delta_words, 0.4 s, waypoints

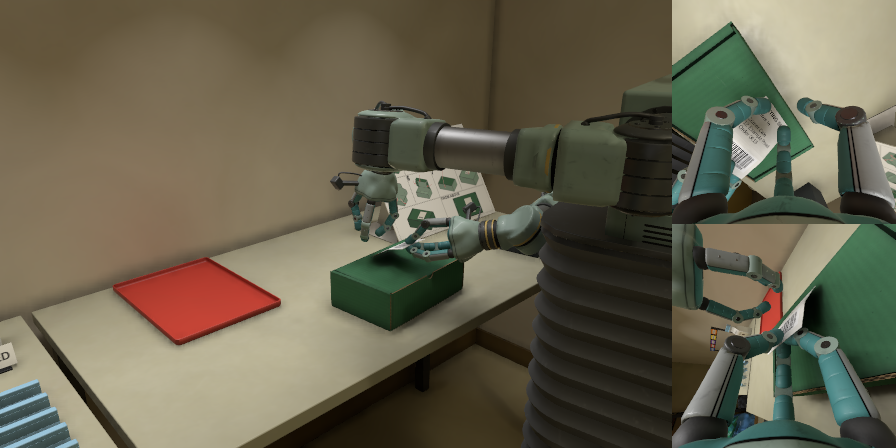R 151 454 1139, -88 27 40, 22 96 -16, 0, tips 0 -9 146, 5 3 146, -5 3 147. L 59 440 1200, -17 97 17, -69 -24 69, 35, tips 0 26 147, 22 -13 146, -22 -13 146. Base. Camera 1367, -1 33 94, 100 3 0

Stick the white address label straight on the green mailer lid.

R right 6 down 20 near 8 tipnear 5 tipright 5 open 2t500512493i486492490m517491489 L near 2 ccw 1 open 1i500500500m500500500 B500500500
